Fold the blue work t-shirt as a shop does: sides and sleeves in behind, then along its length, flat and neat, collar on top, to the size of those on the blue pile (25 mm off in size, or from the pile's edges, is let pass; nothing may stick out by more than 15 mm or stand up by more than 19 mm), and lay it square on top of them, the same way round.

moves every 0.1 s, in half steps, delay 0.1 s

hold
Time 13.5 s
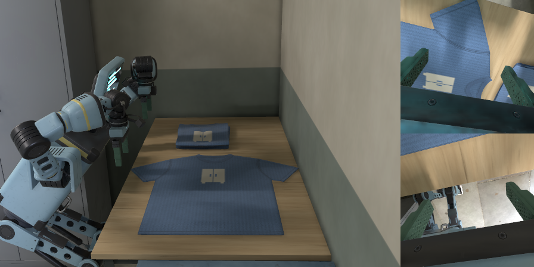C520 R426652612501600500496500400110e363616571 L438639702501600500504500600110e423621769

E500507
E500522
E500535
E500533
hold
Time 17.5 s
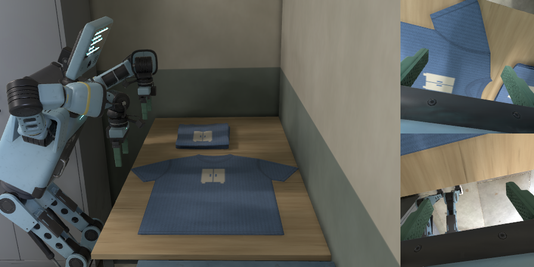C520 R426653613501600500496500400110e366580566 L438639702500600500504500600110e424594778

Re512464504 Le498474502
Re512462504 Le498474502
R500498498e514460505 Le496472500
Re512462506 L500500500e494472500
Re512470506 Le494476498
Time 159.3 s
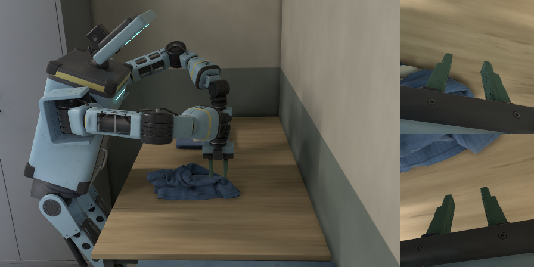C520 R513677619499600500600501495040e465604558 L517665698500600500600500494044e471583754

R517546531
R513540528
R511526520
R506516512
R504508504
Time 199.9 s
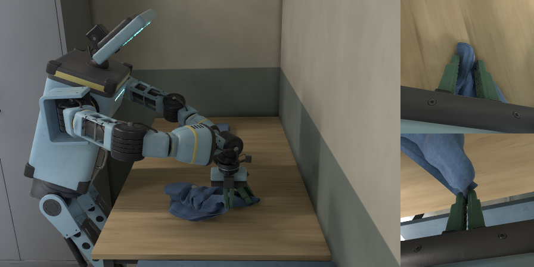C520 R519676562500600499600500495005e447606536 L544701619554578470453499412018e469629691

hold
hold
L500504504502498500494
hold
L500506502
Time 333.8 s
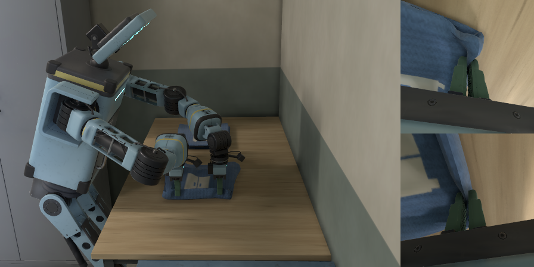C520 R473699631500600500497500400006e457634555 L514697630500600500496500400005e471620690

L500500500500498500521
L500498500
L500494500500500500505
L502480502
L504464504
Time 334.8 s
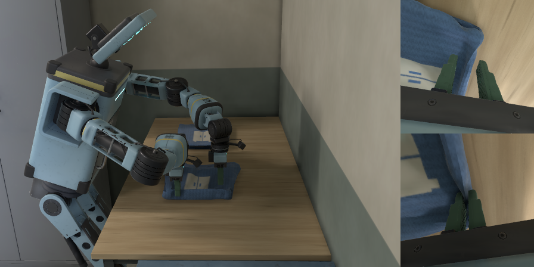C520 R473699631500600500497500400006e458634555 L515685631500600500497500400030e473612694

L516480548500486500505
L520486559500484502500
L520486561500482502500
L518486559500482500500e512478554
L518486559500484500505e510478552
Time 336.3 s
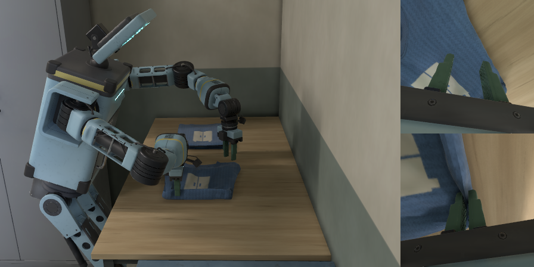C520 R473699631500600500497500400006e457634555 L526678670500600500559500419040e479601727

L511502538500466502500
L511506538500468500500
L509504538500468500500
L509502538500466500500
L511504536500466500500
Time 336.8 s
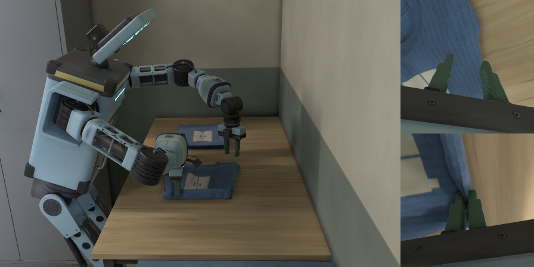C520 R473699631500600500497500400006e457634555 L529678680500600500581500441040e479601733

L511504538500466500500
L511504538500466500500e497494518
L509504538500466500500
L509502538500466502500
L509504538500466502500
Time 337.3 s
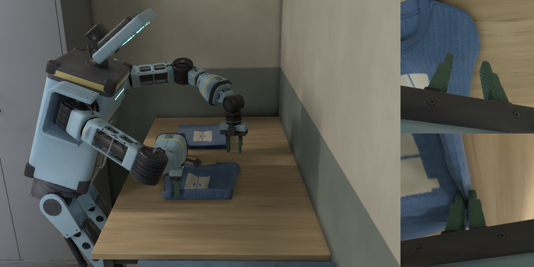C520 R473699631500600500497500400006e457634555 L532679690500600500596500471040e478600739

L511504538500466500500
L511504536500470500500
L507502522500482500500
hold
hold
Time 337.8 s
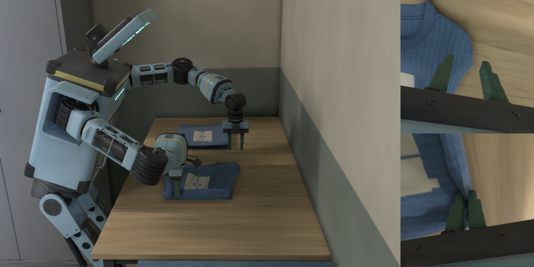C520 R473699631500600500497500400006e457634555 L534680698500600499600500495040e477601744

L500500500
hold
L494510506500502500500
L486526514500508500500e496502514
L479538523500514500497
L477540525500516500500
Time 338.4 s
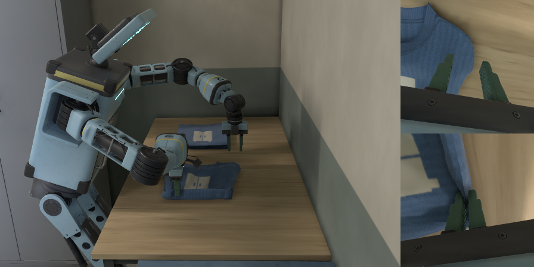C520 R473699631500600500497500400006e457634555 L533683700500600500600500492040e476601745

L477540525502516500500
L479542525502516500500
L483538519500512500500
L490534510
L498528502
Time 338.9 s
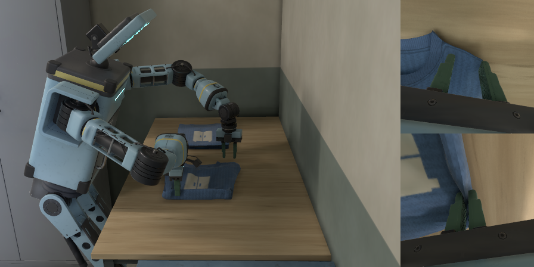C520 R473699631500600500497500400006e457634555 L527694706500600500598500478037e475606752

L502526498
L500528498e504512490
L500528500
L500520500
L500510500
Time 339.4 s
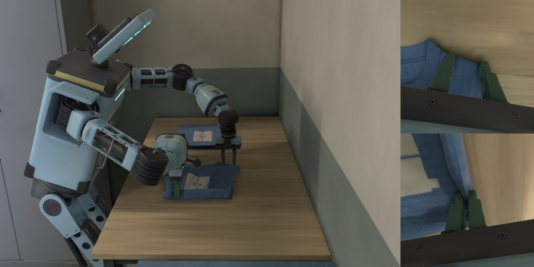C520 R473699631500600500497500400006e458634555 L527701706500600500597500478037e475610750

hold
hold
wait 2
L500504500
L500506500
L500508500
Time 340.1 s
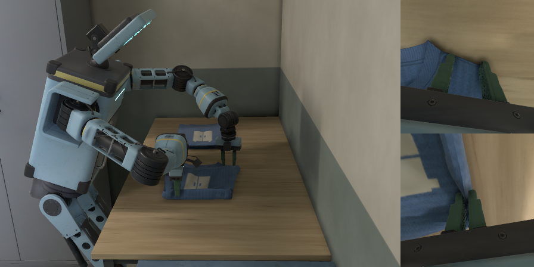C520 R473699631500600500497500400006e458634555 L527703706500600500597500478037e475611750

L500508500
hold
R502500500 L500508500500500500494
hold
hold
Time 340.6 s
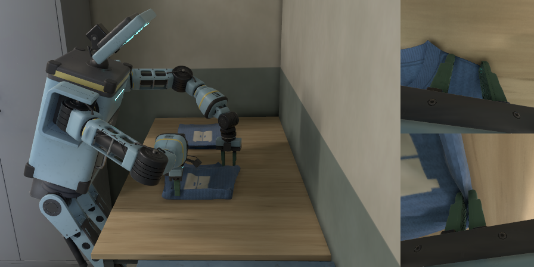C520 R473699631500600500497500400006e458634555 L527703706500600500597500478034e475611749

hold
L500506500500500500495
hold
hold
hold
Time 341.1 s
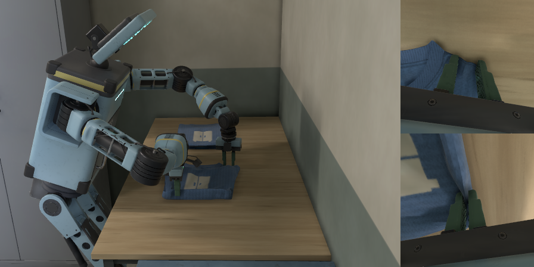C520 R473699631500600500497500400006e458634555 L527703706499600500597501478027e475612749

L500506500502500498495
hold
L500506500500500500500
hold
L500508500500500500495
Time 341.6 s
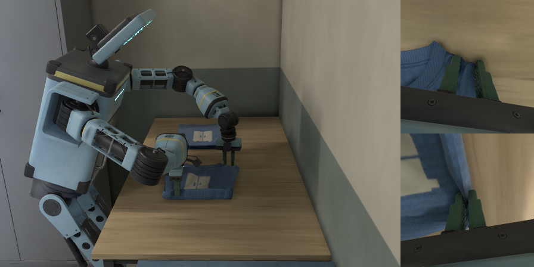C520 R473699631500600500497500400006e458634555 L527703706500600500597500478022e475611749

hold
hold
L500506500
L500506500500500500494
hold
hold
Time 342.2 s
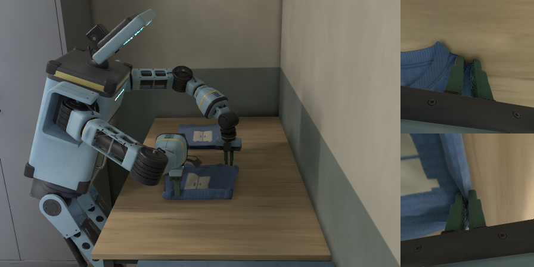C520 R473699631500600500497500400006e458634555 L527703706500600500597500478012e475611749

hold
L500508500500500500495
hold
L498508500500500500497
hold
hold
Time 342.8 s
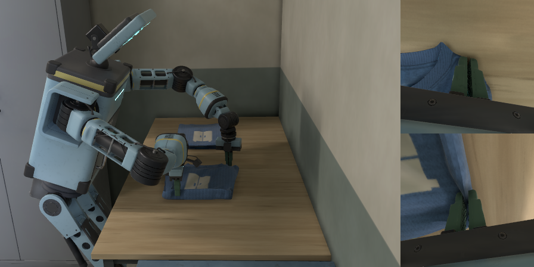C520 R473699631500600500497500400006e458634555 L527703706500600500597500478003e475612749

L498506500
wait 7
R500496498 L498486494500500498500
R500492498 L498464486500498496500
R500488498 L501450482
R500488496 L499448482500498498500
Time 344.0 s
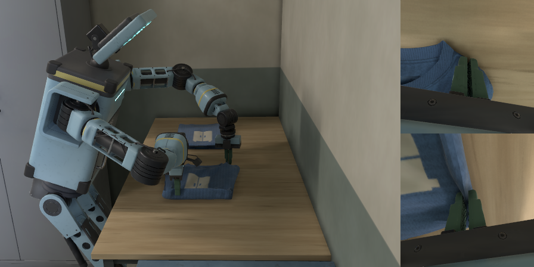C520 R473698631500600500497500400006e458634555 L527698704502600500598498479003e475609750

R500488496 L499450482500496496500e500464498
R500488496 L501450482500496496500
R500490496 L499450482500498496500
R498490496 L497452482500498496500
R500488498 L501448484
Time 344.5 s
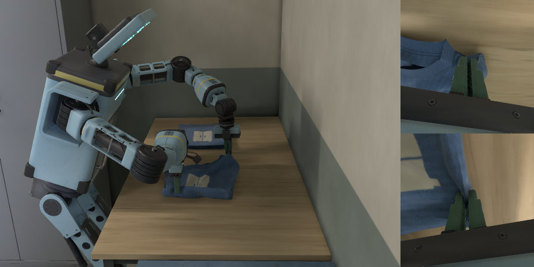C520 R473695630500600500497500400006e457632554 L527685700506600500598495481003e475600751

R500488498498502500500 L499450482500498498500
R500490498 L499450482500496496500e498466494
R500490498 L499454484500496496500e496466496
L500472490
R500498498 L500490496
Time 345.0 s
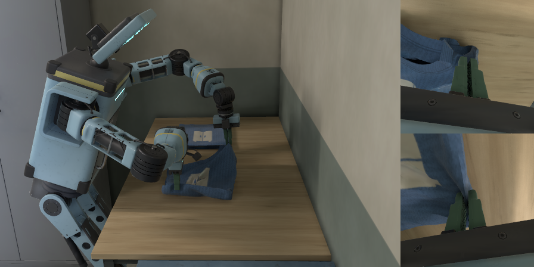C520 R473692629500600500496500400006e458631554 L527671695509600500598491484003e474592750

hold
hold
hold
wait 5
Le500512506
Le500528512
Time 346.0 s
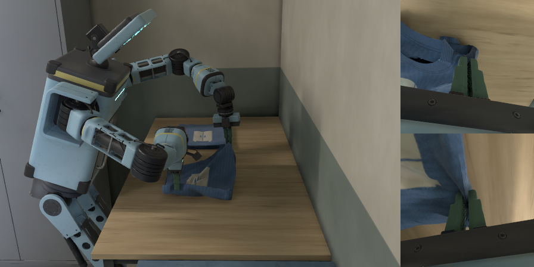C520 R473692629500600500496500400006e458630553 L527671695508600500598492484003e474591750

Le501542516
Le499544516
L500502502e499546516
Re502494498 Le498546512
Le496548510
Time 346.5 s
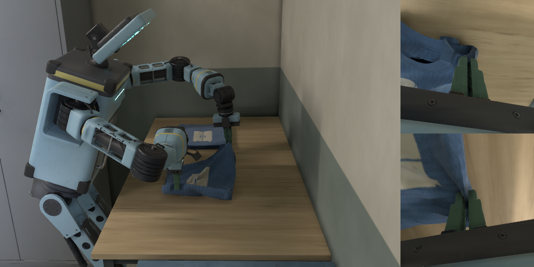C520 R473692629500600500496500400006e458630553 L527671695508600500598492484003e474601754

L502498500e496544506
L500502502e496548504
Le496546502
R500490498502500500500 L500488496500498496500e496530502
R500476496 L500466486498498492500
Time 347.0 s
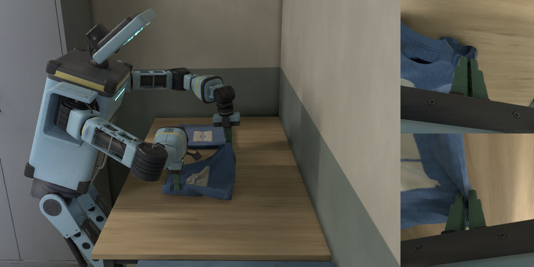C520 R473692629500600500496500400006e458630553 L527671695508600500598492484003e473614755

R500464492502500500500 L499446478498498488500
R498462490502500500500 L499442476498498488500
R498462492504500500500 L501444476496498490500
R500460494504500500500 L501442476496498490500
R500462492502500500500 L499444476496498488500
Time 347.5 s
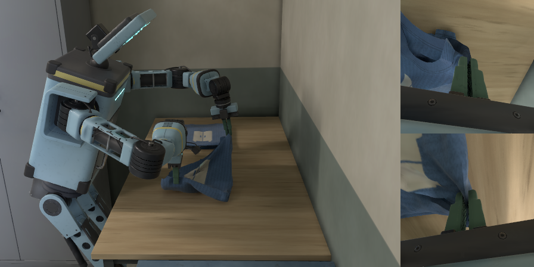C520 R473683628500600503496503400006e457626550 L526658690518598498597482486003e473611755

R500462492502500500500 L499442476496498488500
R500462492504500500500 L499442476496498490500
R500462492 L499442476498498490500
R500462492502500502500 L501444478498496488500e502468492
R500462492504500500500 L501444478496498488500
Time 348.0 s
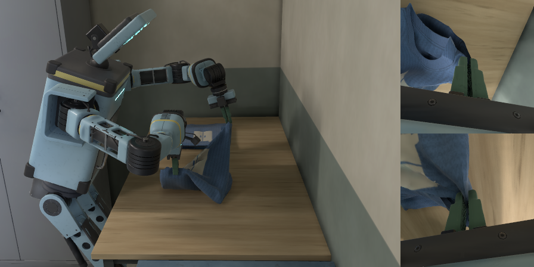C520 R473673625500600506496506400006e455621546 L526643683528596495595472488003e474605753

R500462492504500500500 L499442476496498488500
R500462492504500500500 L499442476498498488500
R500462492e496474488 L501442478498498488500
R500462492502500500500 L499444478496498488500
R500462492504500500500 L499442476496498488500
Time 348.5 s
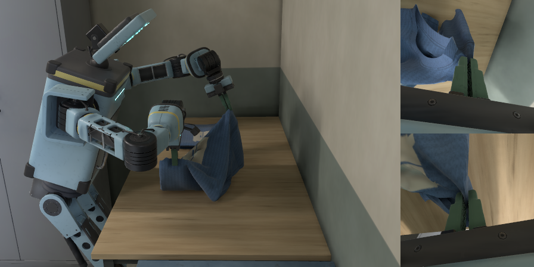C520 R473662623500600509496509401006e454616543 L526627677538592493592461491003e475597750

R500462492 L499440476496498488500
R500462492504500500500 L499442476496496490500
R500462492 L501442478498496490500e497464482
R500462492504500500500 L501442478498498488500
R500460492 L499442478496498488500
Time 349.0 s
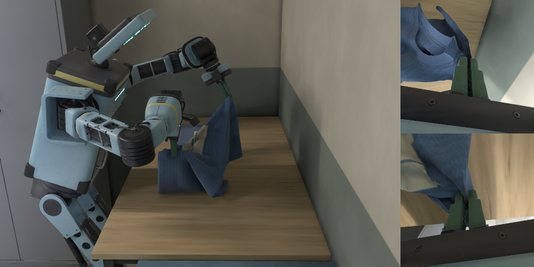C520 R473652621501599512496513401006e452611540 L526612671548587491588452495003e475589745

R498462492504500500500 L499444478496498488500
R500462494504500500500 L499440478496498488500
R500462492504500500500 L499442476498498488500
R500462492 L499442478498498488500
R500462492504500500500 L499442478496498488500
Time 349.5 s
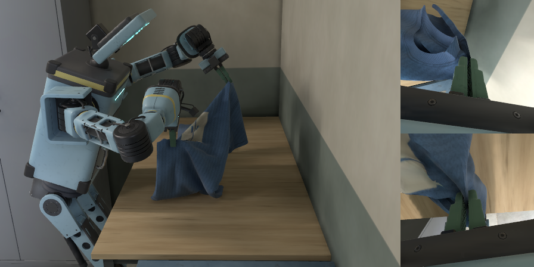C520 R473641619501599516496516401006e450606538 L526596665557581489582442499003e474581740

R500462492 L499440478496498488500
R500462492504500500500 L499442478498498488500e491466478
R500460492504500500500e496490496 L499442476498498488500e487464476
R500462492504500500500e492482492 L499442476496498488500
R500464494 L499444478496498488500
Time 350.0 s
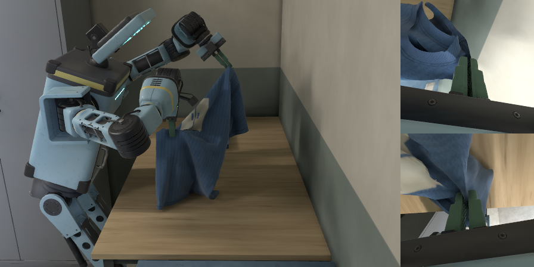C520 R473631616501598519496519402006e448602537 L525580659566574488575434502003e472572733

R500458494504500500500 L497436478496498488500
R498462492 L499442478496496488500
R500462490504500500500 L499442478496496488500
R500462492504500500500 L499442476498498488500
R500460492504500500500 L499440478498498488500
